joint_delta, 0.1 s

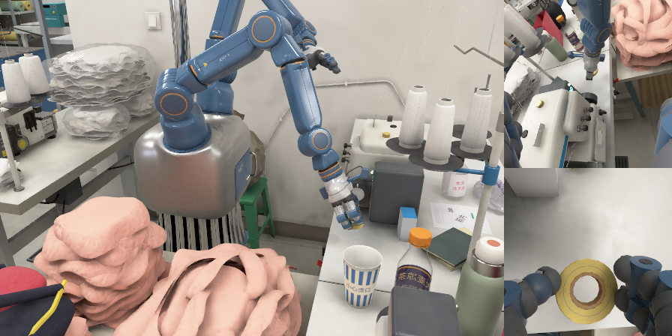R joints -18 56 -44 106 136 15 -47, 571 -289 83, 53 -13 -84, -4 -99 13, 43, tips 0 -34 116, 15 30 117, -16 34 117. L joints -18 5 -21 131 67 47 -64, 399 48 371, 31 -84 -45, -90 -11 -42, 115, tips 0 72 116, 15 -71 117, -15 -71 117. Torso joints 174. Camera 597 -1296 670, -26 87 -42, 96 28 -2

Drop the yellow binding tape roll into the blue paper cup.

R552418551481435412528485t500503499i500500500m501496499
